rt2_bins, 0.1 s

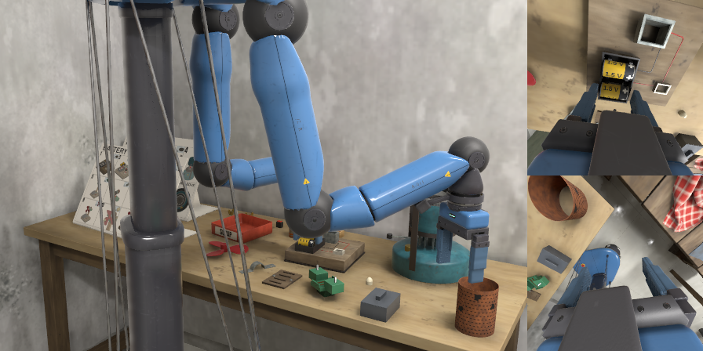R 444 -293 210, 0 0 -100, 0 -100 0, 94. L 370 309 75, 1 1 -100, 68 -73 0, 60. Base. Camera -276 -1233 666, 30 92 -24, 95 -31 0

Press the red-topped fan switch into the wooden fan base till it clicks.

0 128 128 128 128 128 128 0 128 128 139 128 128 128 91 128 128 128
